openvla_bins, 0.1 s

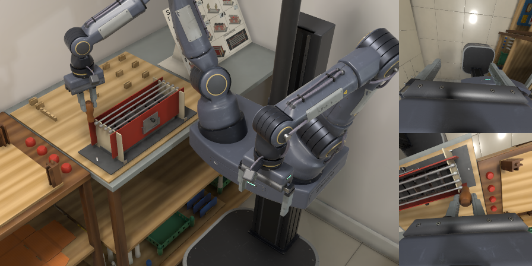R -346 -87 1590, -1 77 64, -78 39 -48, 26. L 152 155 1220, -2 76 65, -77 -42 48, 110. Base. Camera 1178, 2 -76 -64

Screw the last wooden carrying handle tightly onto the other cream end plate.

130 136 126 128 112 114 0 128 128 128 128 128 128 255 128 128 128
